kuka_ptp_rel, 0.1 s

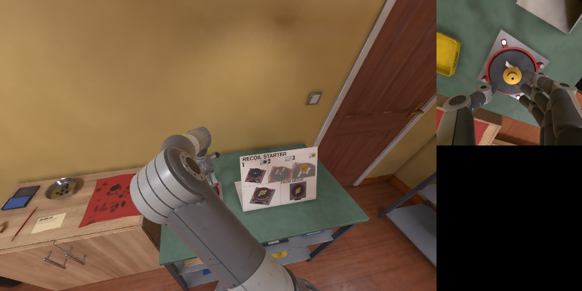R joints -72 46 -53 98 25 68 124, 526 320 146, 0 0 -100, -76 -65 0, 47, tips 0 -36 176, 30 34 178, 0 34 178, -30 34 178. Torso joints 794. Base. Camera 23 169 851, 74 10 -66, 14 -99 0

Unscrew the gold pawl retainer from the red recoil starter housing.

PTP_REL {A1 0.35, A2 0.34, A3 0.30, A4 0.14, A5 0.51, A6 -0.52, A7 -0.24}
GRIP(47.7)
